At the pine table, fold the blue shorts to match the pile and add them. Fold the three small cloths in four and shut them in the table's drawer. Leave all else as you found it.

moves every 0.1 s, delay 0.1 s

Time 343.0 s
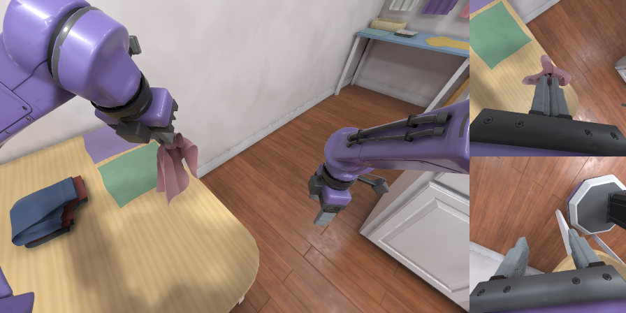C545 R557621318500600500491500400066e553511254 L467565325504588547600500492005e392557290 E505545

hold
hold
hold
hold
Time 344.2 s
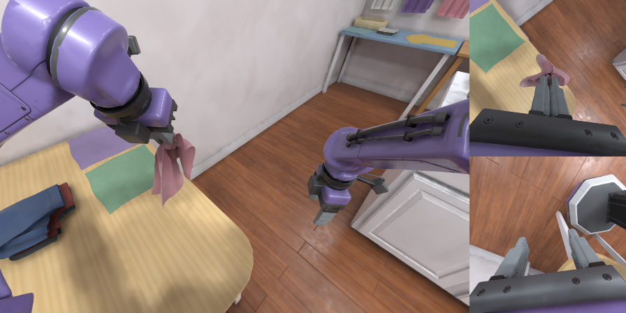C545 R557621318500600500492500400066e553511255 L467565325504588547600500493005e391557288 E505545

B500500437
B500500429
L501500500500500500500 B500500423
B500500419
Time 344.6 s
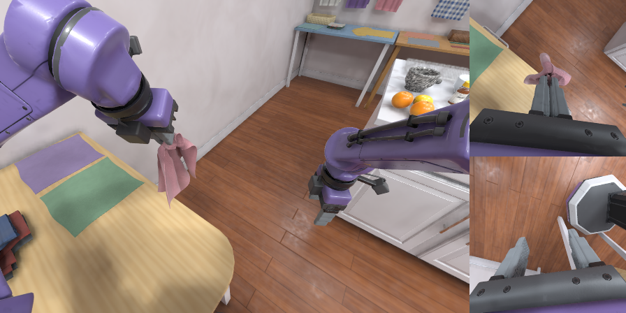C545 R557621317500600500492500400066e552511256 L467565325504588547600500492005e391557287 E505545

R501500500 B500500416
B501500415
B501500415
B500500417
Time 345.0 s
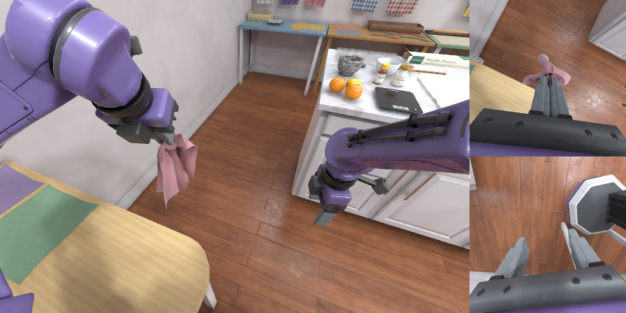C545 R557621317500600500492500400066e552511256 L467565326504588547600500492005e390557286 E505545

B500500421
L500499499 B500500426
B501500433
B500500441
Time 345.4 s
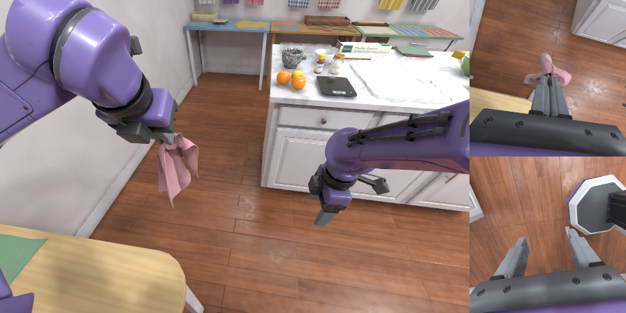C545 R557621317500600500492500400066e552511256 L467565326504588547600500492005e391557287 E505545

R499500500 B500500451
B500500461
B501500472
L498500499 B500500484
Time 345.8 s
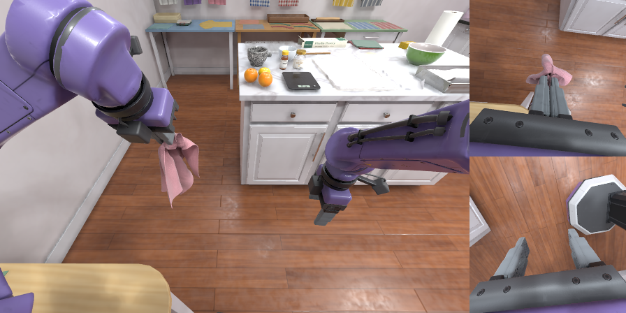C545 R557621317500600500492500400066e553511255 L467565326504588547600500492005e392557289 E505545

R498500501
B501500498
B503500497
B504500494
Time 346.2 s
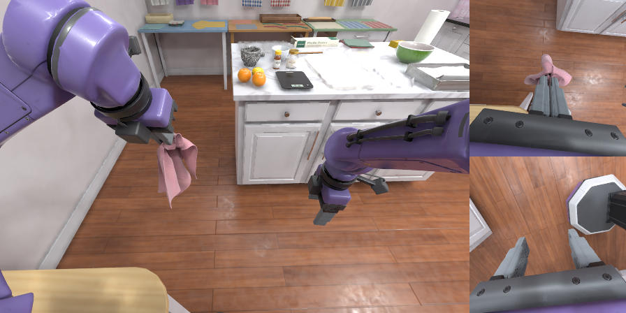C545 R557621318500600500492500400066e553511255 L467565325504588547600500492005e392557290 E505545

B504500492
B505500490
B506500488
B508500486
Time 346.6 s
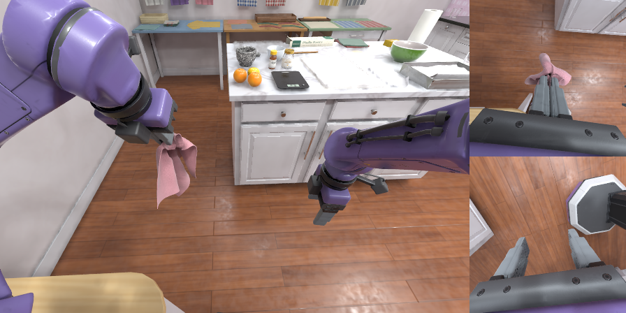C545 R556621318500600500492500400066e553511254 L467565325504588547600500492005e392557289 E505545

B508500484
B509500483
B509500482
B510500482
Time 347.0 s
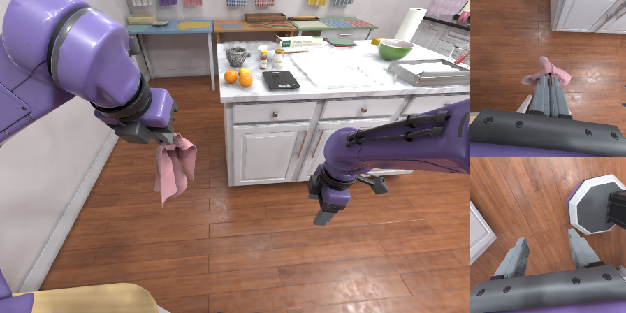C545 R556621318500600500492500400066e553511254 L467565325504588547600500492005e392557288 E505545

B510500481
B510500481
B510500481
B510500482
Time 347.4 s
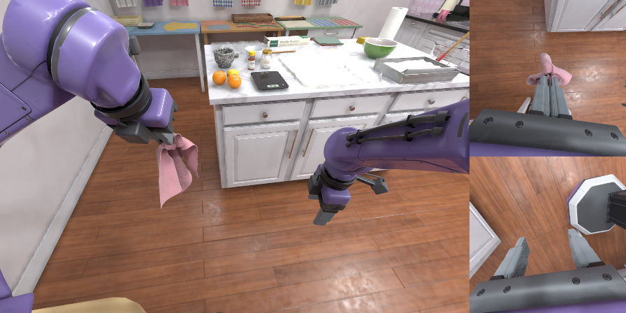C545 R556621318500600500492500400066e553511254 L467565325504588547600500492005e392557288 E505545

B510500483
B509500483
B508500484
B507500486
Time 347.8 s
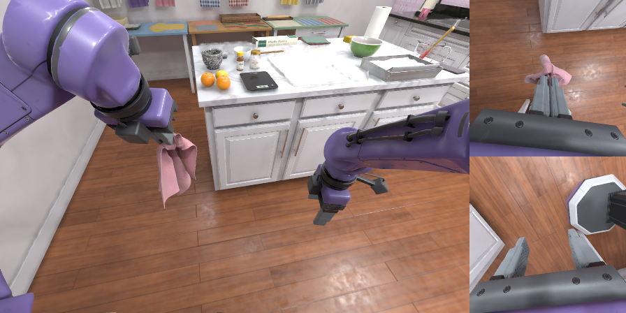C545 R556621318500600500492500400066e553511254 L467565325504588547600500492005e392557288 E505545

B507500488
B506500490
B505500492
B503500494
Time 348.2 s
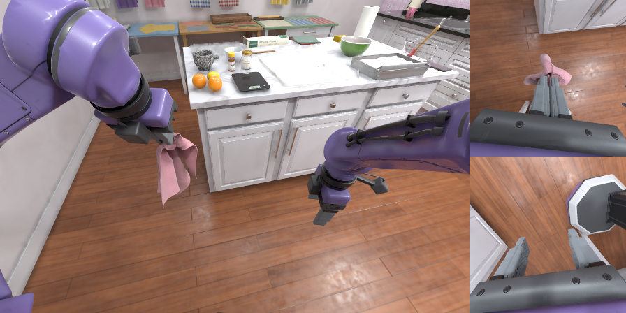C545 R556621318500600500492500400066e553511254 L467565325504588547600500492005e392557289 E505545

B502500496
hold
hold
hold
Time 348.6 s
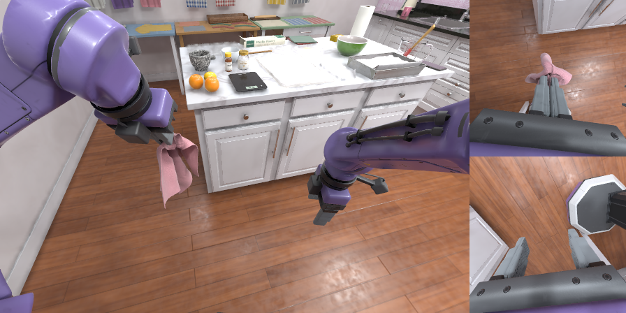C545 R556621318500600500492500400066e553511255 L467565325504588547600500492005e392557289 E505545

B500500500
hold
hold
hold
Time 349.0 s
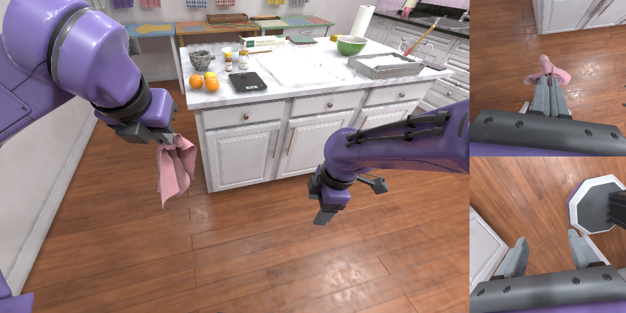C545 R556621318500600500492500400066e553511254 L467565325504588547600500492005e392557289 E505545

hold
hold
hold
hold
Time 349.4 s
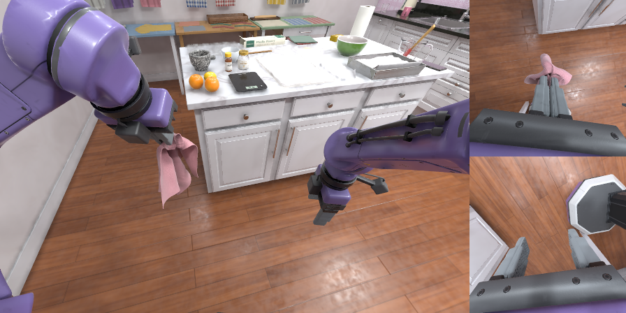C545 R556621318500600500492500400066e553511254 L467565325504588547600500492005e392557289 E505545

hold
hold
hold
hold
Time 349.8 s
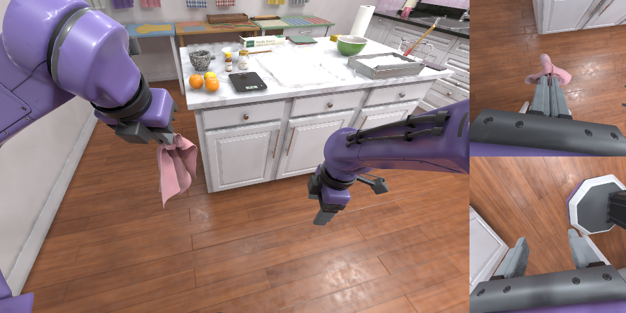C545 R556621318500600500492500400066e553511254 L467565325504588547600500492005e392557289 E505545

hold
hold
hold
hold
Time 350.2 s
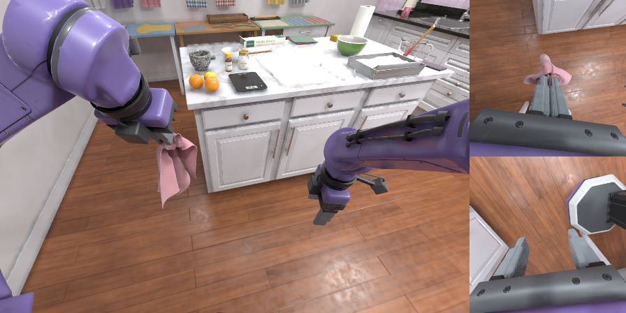C545 R556621318500600500492500400066e553511255 L467565325504588547600500492005e392557289 E505545

hold
hold
hold
hold
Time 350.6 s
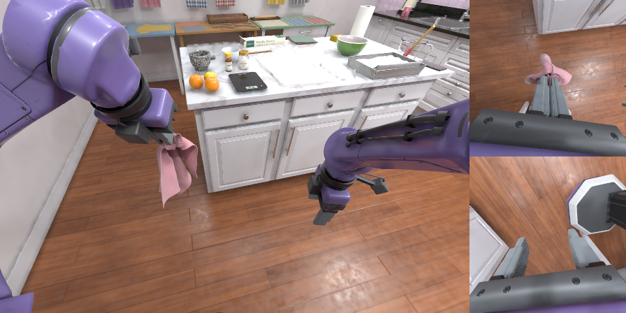C545 R556621318500600500492500400066e553511255 L467565325504588547600500492005e392557289 E505545

hold
hold
hold
hold
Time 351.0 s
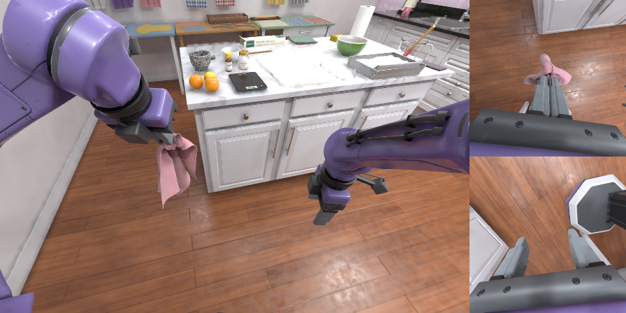C545 R556621318500600500492500400066e553511255 L467565325504588547600500492005e392557289 E505545

hold
hold
hold
hold
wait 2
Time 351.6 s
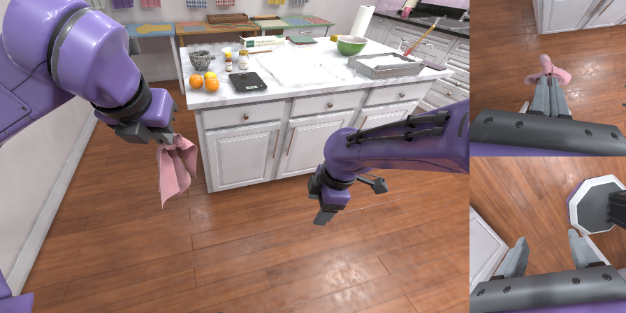C545 R556621318500600500492500400066e553511255 L467565325504588547600500492005e392557289 E505545

hold
B500500498
B500500494
B500500490
B500500490
B500500494
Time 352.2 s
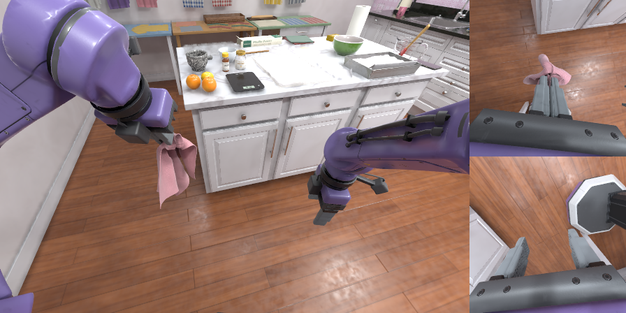C545 R556621318500600500492500400066e553511255 L467565325504588547600500492005e392557289 E505545

hold
hold
hold
hold
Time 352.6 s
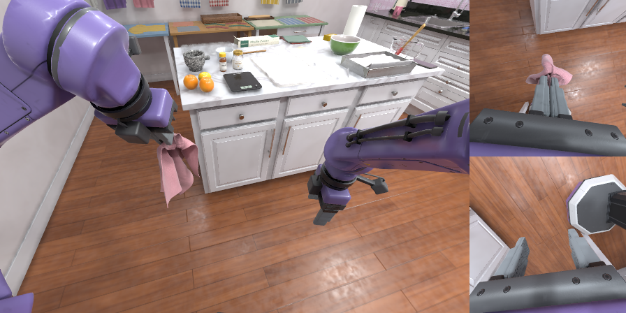C545 R556621318500600500492500400066e553511255 L467565325504588547600500492005e392557289 E505545

hold
hold
hold
hold
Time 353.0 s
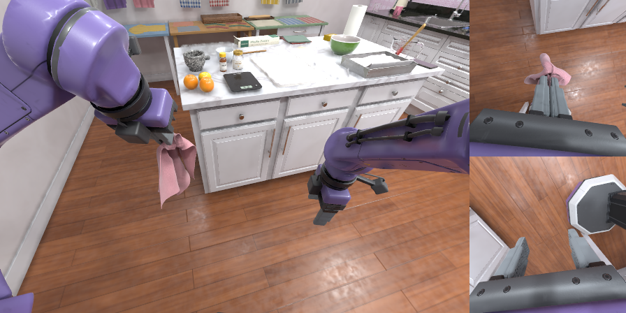C545 R556621318500600500492500400066e553511255 L467565325504588547600500492005e392557289 E505545

hold
hold
hold
hold
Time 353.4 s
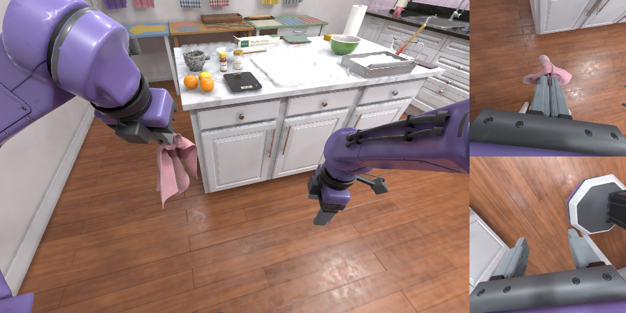C545 R556621318500600500492500400066e553511255 L467565325504588547600500492005e392557289 E505545

hold
hold
hold
hold
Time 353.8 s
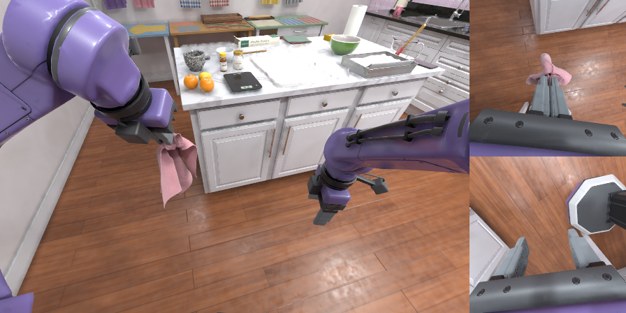C545 R556621318500600500492500400066e553511255 L467565325504588547600500492005e392557289 E505545

hold
hold
hold
hold
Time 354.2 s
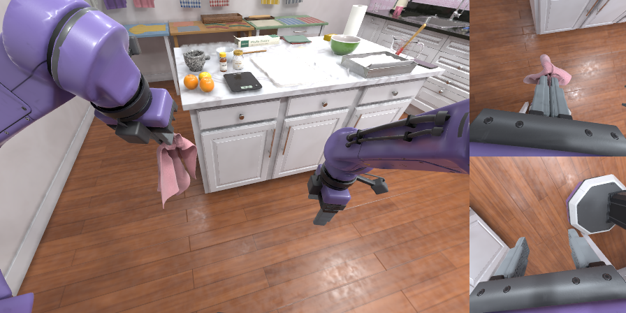C545 R556621318500600500492500400066e553511255 L467565325504588547600500492005e392557289 E505545

hold
hold
hold
hold
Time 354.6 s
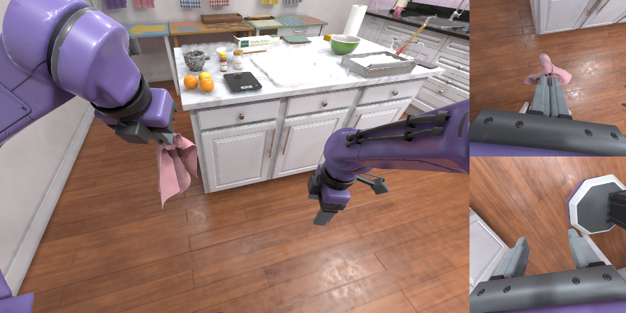C545 R556621318500600500492500400066e553511254 L467565325504588547600500492005e392557289 E505545

hold
hold
hold
hold
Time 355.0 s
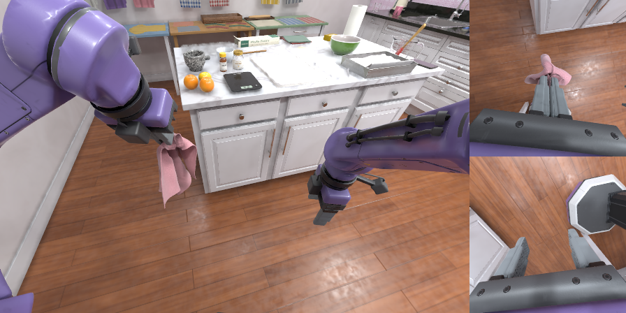C545 R556621318500600500492500400066e553511254 L467565325504588547600500492005e392557289 E505545

hold
hold
hold
hold
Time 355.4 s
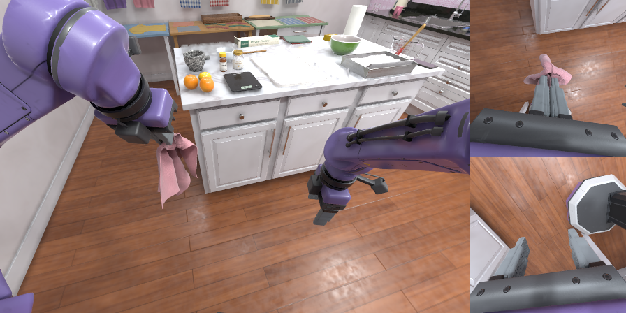C545 R556621318500600500492500400066e553511255 L467565325504588547600500492005e392557289 E505545

hold
hold
hold
hold
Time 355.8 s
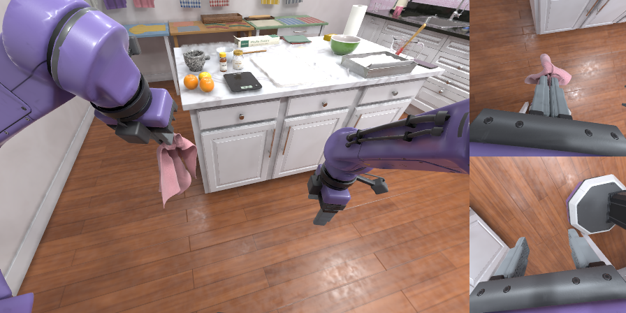C545 R556621318500600500492500400066e553511255 L467565325504588547600500492005e392557289 E505545

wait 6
B498500504
B492500517
B484499535
R498499498 L498499497 B476499553
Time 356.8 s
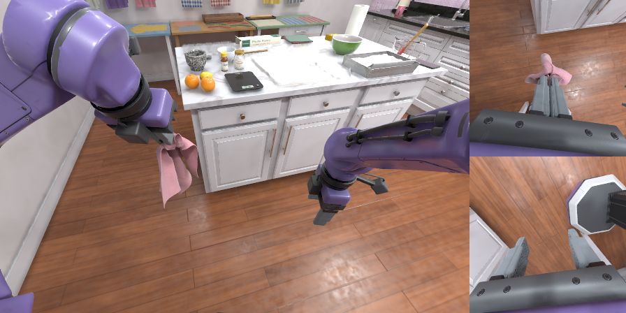C545 R556621317500600500492500400066e553511254 L467565325503588547600500492005e392557289 E505545

B471498563
L497499497 B470498565
B473499558
R501500501 B480499542
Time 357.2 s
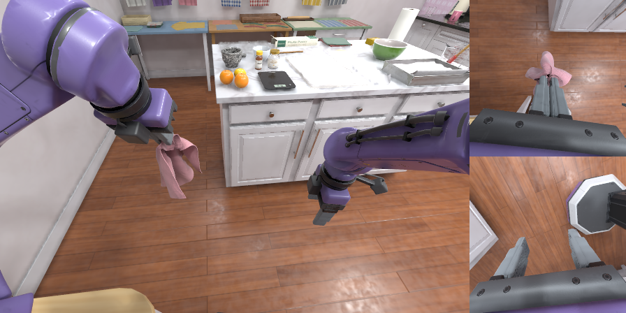C545 R556621318500600500492500400066e554511255 L467565325504588547600500492005e393557290 E505545

R502501502 L503500502 B489500524
R502501502 B497500511
R502501502 L503501503 B500500508
B501500517
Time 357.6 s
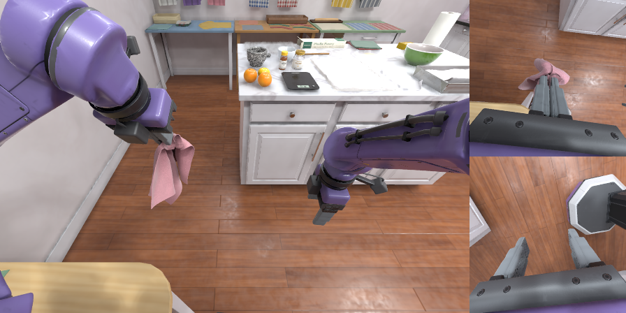C545 R556621318500600500492500400066e553511255 L467565325504588547600500492005e392557290 E505545

L500500500 B500500529
L498499498 B500500540
R498499500 B500500549
B500500556
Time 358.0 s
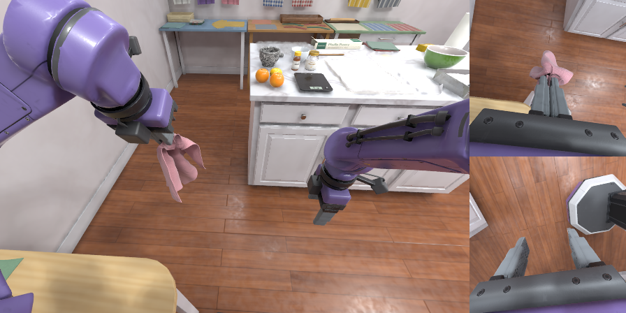C545 R556621318500600500492500400066e553511255 L467565325504588547600500492005e392557289 E505545

L499500500 B500500563
B500500570
R499500499 B500500576
B500500580
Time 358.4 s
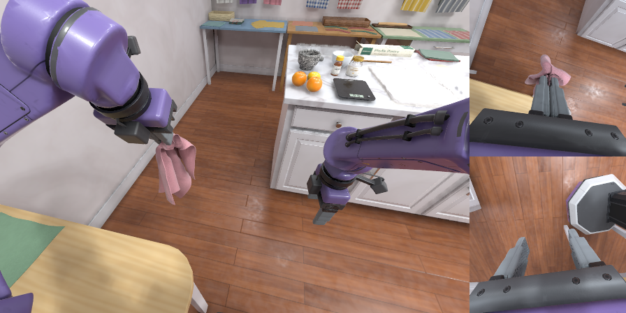C545 R556621318500600500492500400066e553511254 L467565325504588547600500492005e392557289 E505545

B500500584
R500500500 B500500586
B500500588
B500500587
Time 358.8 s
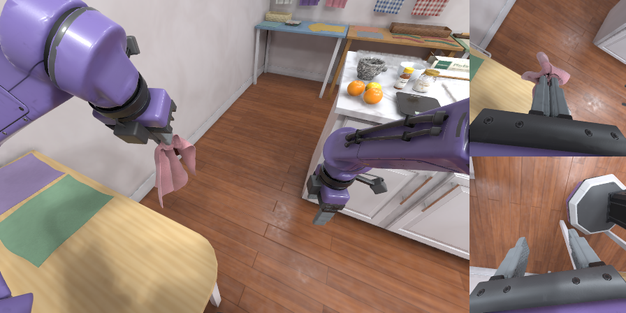C545 R556621318500600500492500400066e553511254 L467565325504588547600500492005e392557289 E505545

B500500587
B500500584
B500500581
B500500576
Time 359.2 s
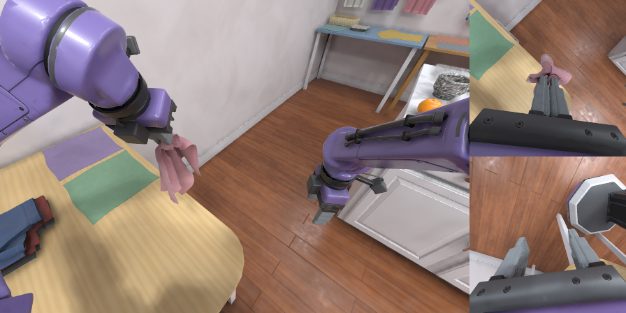C545 R556621318500600500492500400066e553511255 L467565325504588547600500492005e392557289 E505545

B500500570
B500500564
B500500556
L501500500 B500500548
